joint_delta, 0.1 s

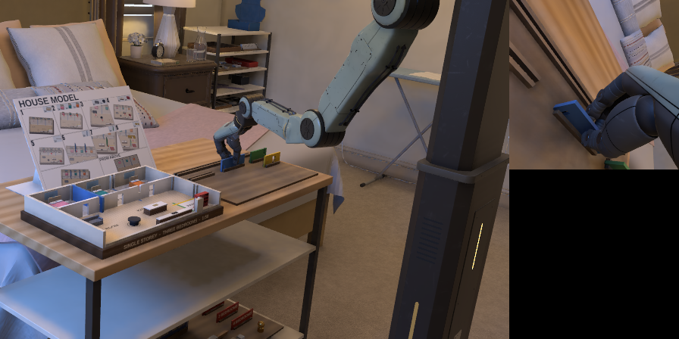R joints 20 28 66 -7 -50 -28, 736 -271 43, 1 -43 -90, 100 3 0, 4, tips 20 44 149, 31 67 150, 9 68 150, -13 48 80. Torso joints 725. Base. Camera -541 1330 658, 57 -77 -30, -78 -61 10

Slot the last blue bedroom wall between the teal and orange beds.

R500500500500500500496t501509498i500499499m499495498r500500499 B500500500
